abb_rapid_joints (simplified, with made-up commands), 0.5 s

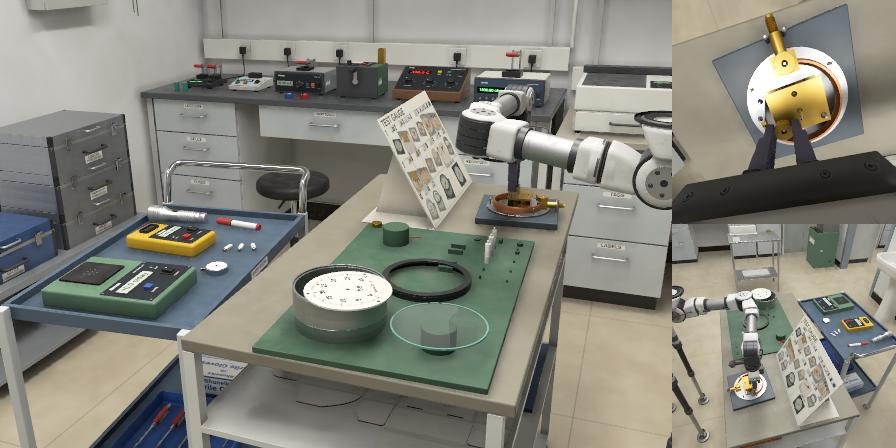R joints 5 96 89 94 83 91 83, 562 -429 72, -1 0 -100, 5 100 0, 22. Torso joints 616. Base. Camera 341 1399 632, 34 -87 -35, -93 -36 -2
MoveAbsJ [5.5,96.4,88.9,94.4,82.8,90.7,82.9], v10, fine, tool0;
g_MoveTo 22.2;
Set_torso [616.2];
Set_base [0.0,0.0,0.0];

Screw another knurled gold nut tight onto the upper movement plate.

MoveAbsJ [5.2,94.8,87.6,95.1,84.9,91.8,144.9], v20, fine, tool0;
g_MoveTo 0.2;
